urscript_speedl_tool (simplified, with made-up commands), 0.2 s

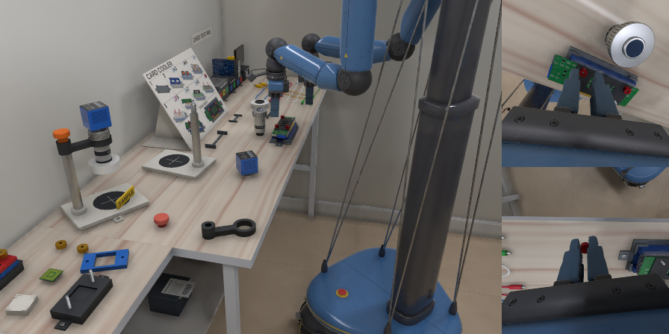R 220 566 1689, 0 100 0, -7 0 -100, 12. L 73 540 1491, -3 100 2, 3 -2 100, 20. Base. Camera 646, -1 45 89, 100 2 0

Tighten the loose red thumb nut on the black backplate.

right: speedl(in_tool([-0.109, 0.199, -0.023, -0.02, 0.00, -0.58]), a=5)
right: rq_move(255)
left: speedl(in_tool([0.114, 0.001, -0.113, -0.27, 0.32, -0.23]), a=5)
left: rq_move(201)
set_base([0.000, 0.000, 0.00])
